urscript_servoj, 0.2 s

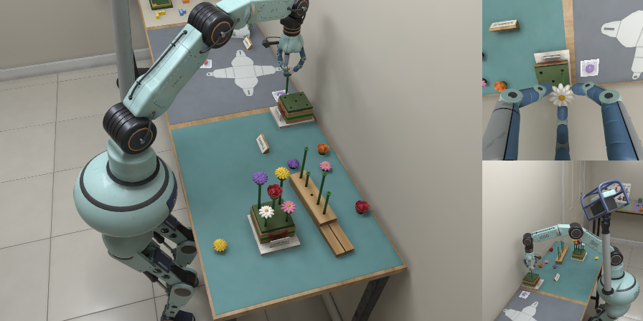R joints -41 41 57 -5 76 -28, 473 412 1058, 0 0 -100, 34 94 0, 37, tips 0 -28 146, 22 13 146, -23 13 146. Torso joints 283. Base. Camera 316 -913 1944, -1 69 -72, 100 1 -1
servoj([-0.7210, 0.7219, 0.9980, -0.0893, 1.3230, -0.4836])
rq_move(188)
set_thumb([0.000, -0.028, 0.146])
set_index([0.022, 0.013, 0.146])
set_middle([-0.023, 0.013, 0.146])
set_torso([0.283])
set_base([0.000, 0.000, 0.0000])

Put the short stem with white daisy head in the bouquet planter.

servoj([-0.7218, 0.7209, 1.0089, -0.0895, 1.3130, -0.4821])
rq_move(215)
set_thumb([0.000, -0.016, 0.142])
set_index([0.008, 0.006, 0.140])
set_middle([-0.009, 0.005, 0.140])
